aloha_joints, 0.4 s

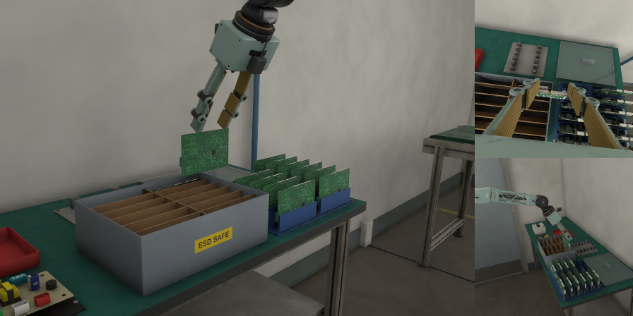R joints -5 54 53 -3 42 6, 1212 83 1002, 50 0 -86, 0 -100 0, 74. Torso joints 24. Base. Camera 464 761 1160, 68 -70 -24, -71 -70 2
[-0.081, 0.948, 0.932, -0.061, 0.737, 0.110, 0.42, 0.024, 0.000, 0.000, 0.000]

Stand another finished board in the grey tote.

[-0.133, 0.943, 0.971, -0.093, 0.696, 0.177, 0.38, 0.024, 0.000, 0.000, 0.000]
